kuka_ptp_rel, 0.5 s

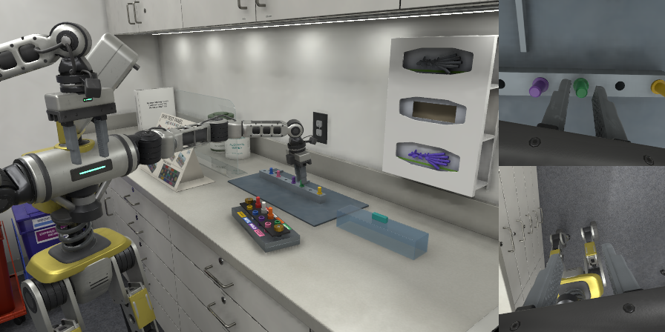R joints 151 27 -114 83 141 -105 51, 369 -135 406, 0 0 -100, 0 -100 0, 47. L joints 78 90 -81 49 89 -79 21, 290 750 70, 7 13 -99, 88 -47 0, 26. Torso joints 446. Base. Camera 1080 -510 610, -61 73 -31, 77 63 -4

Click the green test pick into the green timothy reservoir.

L: PTP_REL {A1 -1.39, A2 -0.43, A3 -1.03, A4 -0.64, A5 1.60, A6 1.87, A7 -0.24}
